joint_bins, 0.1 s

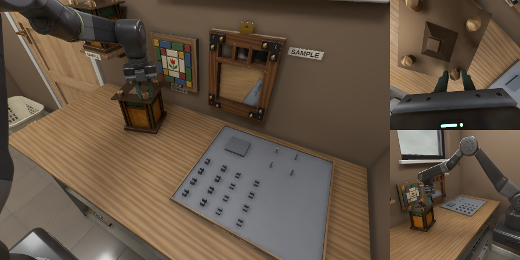R joints -22 52 58 0 70 -19, 668 180 192, 0 0 -100, 66 -75 0, 32. Torso joints 521. Base. Camera 187 -341 596, 64 40 -66, 51 -86 -3

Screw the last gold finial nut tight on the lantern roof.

128 128 128 128 128 84 74 128 128 128 128
